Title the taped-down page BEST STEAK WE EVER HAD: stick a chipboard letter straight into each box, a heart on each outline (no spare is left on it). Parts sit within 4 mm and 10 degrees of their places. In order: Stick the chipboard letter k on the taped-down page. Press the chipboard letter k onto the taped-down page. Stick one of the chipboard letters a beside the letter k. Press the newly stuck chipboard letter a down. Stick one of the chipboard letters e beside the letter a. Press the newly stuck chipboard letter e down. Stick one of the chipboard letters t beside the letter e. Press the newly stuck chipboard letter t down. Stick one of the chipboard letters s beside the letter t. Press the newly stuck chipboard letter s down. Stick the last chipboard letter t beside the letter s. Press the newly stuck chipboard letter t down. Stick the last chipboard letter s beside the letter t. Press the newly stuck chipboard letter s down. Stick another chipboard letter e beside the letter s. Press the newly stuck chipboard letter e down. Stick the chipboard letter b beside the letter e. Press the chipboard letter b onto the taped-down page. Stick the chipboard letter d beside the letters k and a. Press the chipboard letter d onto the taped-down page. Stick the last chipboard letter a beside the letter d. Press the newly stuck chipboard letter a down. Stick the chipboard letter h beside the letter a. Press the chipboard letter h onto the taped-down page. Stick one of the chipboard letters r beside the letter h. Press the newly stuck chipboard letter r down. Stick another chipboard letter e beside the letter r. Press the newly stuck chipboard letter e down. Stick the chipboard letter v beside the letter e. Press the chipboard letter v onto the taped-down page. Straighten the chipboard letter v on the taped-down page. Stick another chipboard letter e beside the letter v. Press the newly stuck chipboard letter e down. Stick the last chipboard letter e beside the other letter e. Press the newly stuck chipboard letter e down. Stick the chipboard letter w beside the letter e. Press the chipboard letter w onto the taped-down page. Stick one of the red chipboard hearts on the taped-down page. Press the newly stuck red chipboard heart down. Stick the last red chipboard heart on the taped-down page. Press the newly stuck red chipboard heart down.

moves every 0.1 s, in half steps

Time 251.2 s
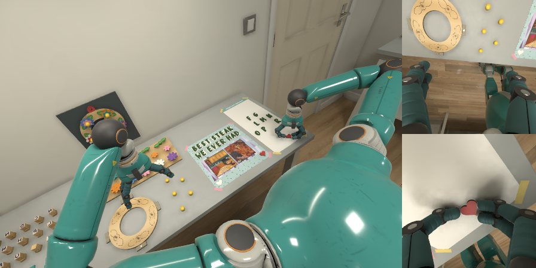C544 R582678414500600500598500481023t500479630i512520631m488520631e653601403 L441620324501600500583499556126t500575645i512426647m488426647e428597259

Rt500505500i500495500m500495500
Rt500499500i500499500m500495500
Rt500500499i500498499m500499500
Rt500502498i500497498m500499499
Rm500500499
R500500500i500497499m500499499
R500498500
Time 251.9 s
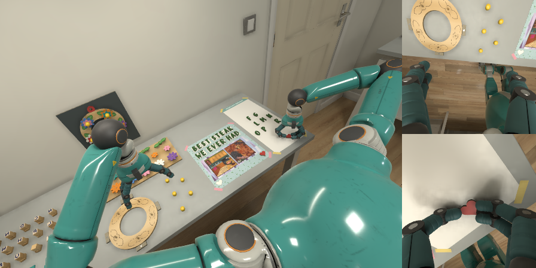C544 R582678414500600500598500481020t500480629i512518630m488517630e653601403 L441620324501600500583499556126t500575645i512426647m488426647e428597259

R498494499
R495490498
R483486490
R469482481
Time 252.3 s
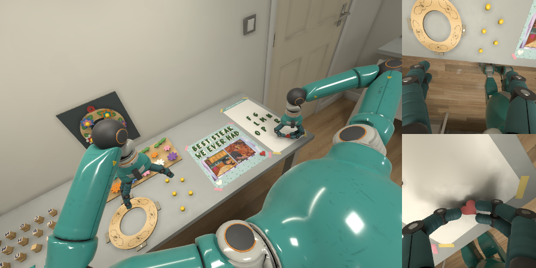C544 R579675412500600500598500481020t500480629i512517631m488517630e653601404 L441620324501600500583499556126t500575645i512426647m488426647e428597259

R448482470
R431486458
R419490452
R413490449
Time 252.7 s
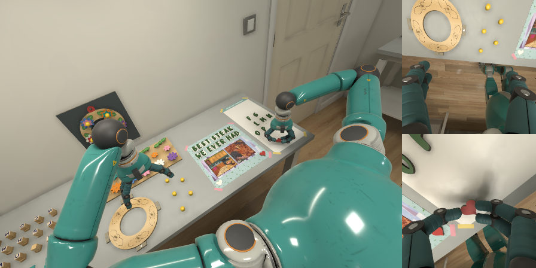C544 R564672403500600500598500481020t500480629i512517631m488517630e640608415 L441620324500600500583500556126t500575645i512426647m488426647e428597260

R414492448
R414494448e383534543
R414496448e378524532
R412498447e374522521
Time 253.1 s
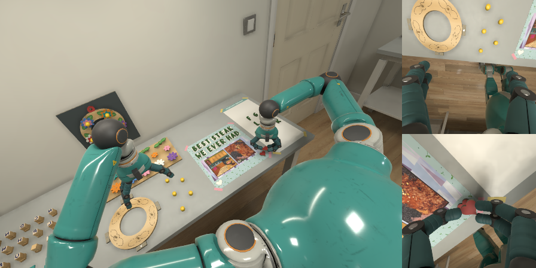C544 R545671391500600500598500481020t500480629i512517631m488517630e615616424 L441620324500600500583500556126t500575645i512426647m488426647e428596259

R412498447e376520512
R413500449e381514501
R416500448
R414500448
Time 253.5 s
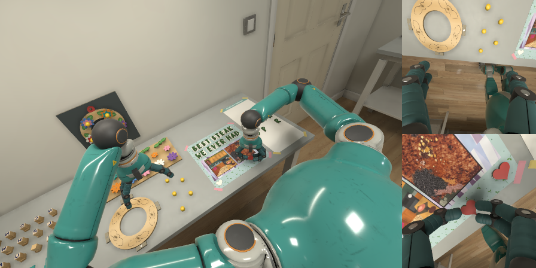C544 R526671379500600500598500481020t500480629i512517631m488517630e589619425 L441620324500600500583500556126t500575645i512426647m488426647e428597260

R412500447500498500500
R412502447
R414504448
R416508448
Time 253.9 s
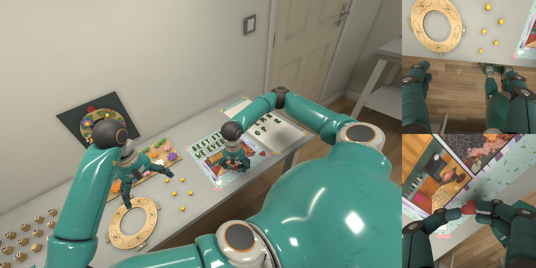C544 R508672368501600500598499482020t500480629i512517631m488517630e566621418 L441620324500600500583500556126t500575645i512426647m488426647e428597260

R418510449t500502500m500498499
R424512454
R440512464501500503500t500503499m500497499
R457510474
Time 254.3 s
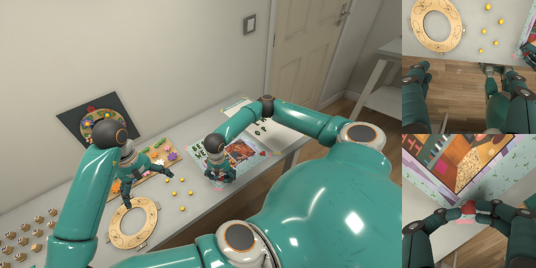C544 R493674358501600500598499482019t500480630i512517630m488517630e550622408 L441620324500600500583500556126t500575645i512426647m488426647e428597260

R478506486
hold
hold
hold
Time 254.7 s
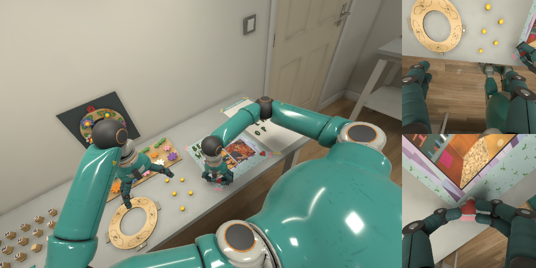C544 R491674357500600500598500482019t500480630i512517630m488517630e547622406 L441620324501600500583499556126t500575645i512426647m488426647e428597260

R500506500500504500500
R500512500500508500500
R502514501
R502512501
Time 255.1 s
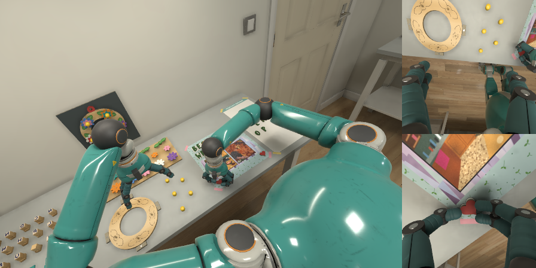C544 R491677357500600500598500479019t500480630i512517630m488517630e548623406 L441620324501600500583499556126t500575645i512426647m488426647e428597259

R500508500
Rm500498499
Rt500501500i500499500m500499500
Rt500499500i500501500m500501500
Rt500497500i500502500m500502500
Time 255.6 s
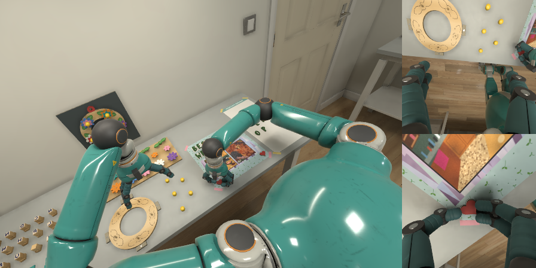C544 R491677357500600500598500479020t500480629i512517631m488517631e548624406 L441620324501600500583499556126t500575645i512426647m488426647e428597259

hold
Rt500499500i500502500m500502500
hold
R500494500t500501500
R503490499
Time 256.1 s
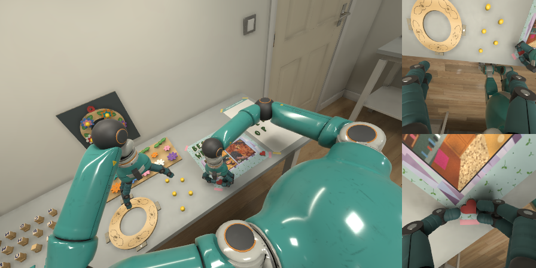C544 R491677357500600500598500479024t500478629i512520631m488520631e548624406 L441620324501600500583499556126t500575645i512426647m488426647e428597259

R512492499
R521498498
R521500498
R515504500
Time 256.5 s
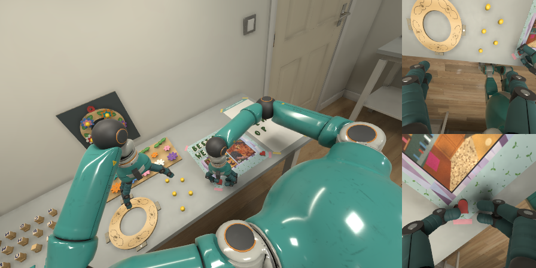C544 R495676357500600500598500479024t500479629i512520631m488520631e549624408 L441620324501600500583499556126t500575645i512426647m488426647e428597259

R507510499
R502514501
R500510500
hold
R503508499t500499502
hold
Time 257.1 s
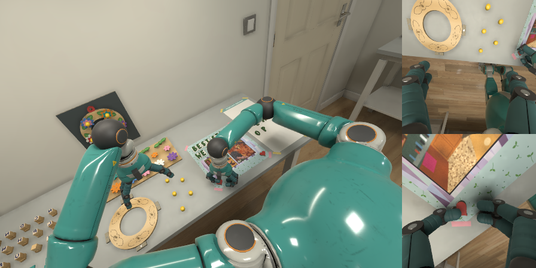C544 R495677357499600500598501478023t500480628i512520631m488520631e550624408 L441620324501600500583499556126t500575645i512426647m488426647e428597259

R503506499t500499503
R503496499t500498503
R504484502499502497500
R506474511499512497500t500499502
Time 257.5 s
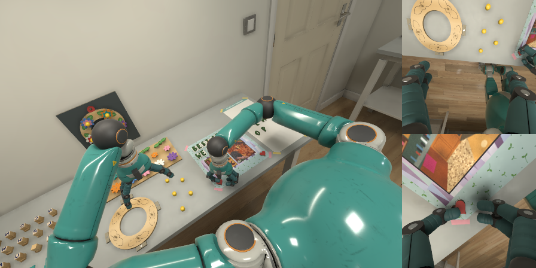C544 R496675357500600500597500477024t500478631i512520631m488520631e550624408 L441620324501600500583499556126t500575645i512426647m488426647e428597259

R512464527500522500500t500497500i500504500m500504500
R521454540500526500500t500489499i500513500m500512500
R526444549500526500500t500486504i500520511m500520511
R527436556500526500500t500480514i500521515m500521515
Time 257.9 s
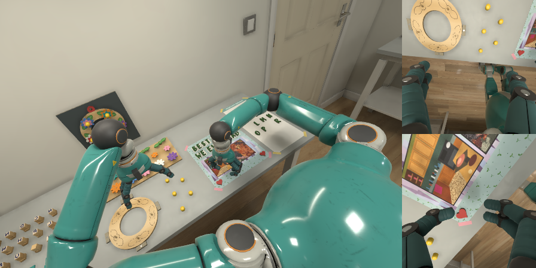C544 R500664367500600500591500459051t500466633i512535638m488535638e556618413 L441620324501600500583499556126t500575645i512426647m488426647e428597259

R530432560501526498500t500473514i500522512m500523512e551452528
R532432561501526498500t500473509i500525506m500525506e555428523
R530432560500526500500t500472503i500524503m500524503e555434519
R529430562500528500500m500516501e554452516
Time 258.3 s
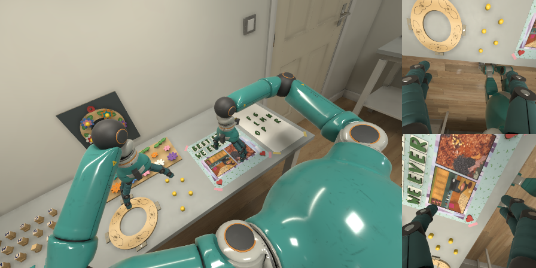C544 R507649380500600500581500442118t500431647i512566647m488566647e568606418 L441620324501600500583499556126t500575645i512426647m488426647e428597259

R531430562501528498500t500489499i500510500m500510500e555446510
R532432561501526498500i500506499m500506499e555442505
R530432560500526500500e550448501
R529436557500526500500e552448497
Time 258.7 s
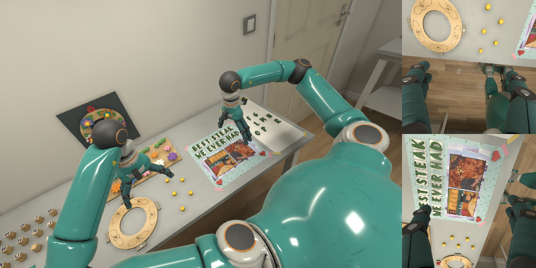C544 R513634393500600500568500426126t500425645i512574647m488573647e580595420 L441620324501600500583499556126t500575645i512426647m488426647e428596259

R526442554501526498500e545452494
R520452542501526498500
R515464531500526500500
R508482517500516500500
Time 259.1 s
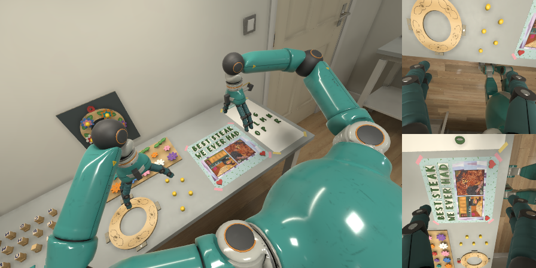C544 R518625401500600499553500415126t500424645i512574647m488574647e587587419 L441620324501600500583499556126t500575645i512426647m488426647e428596259

R502494505
R500500500
hold
hold
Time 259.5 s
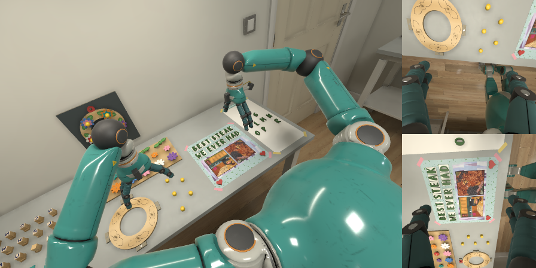C544 R518625401500600500552500415126t500424645i512574647m488574647e588587419 L441620324501600500583499556126t500575645i512426647m488426647e428596259

hold
hold
hold
hold
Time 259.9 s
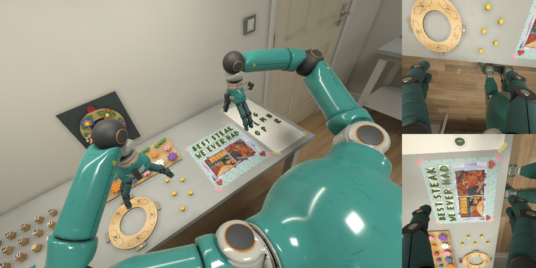C544 R518625401500600500552500415126t500424645i512574647m488574647e588587419 L441620324501600500583499556126t500575645i512426647m488426647e428596259

done
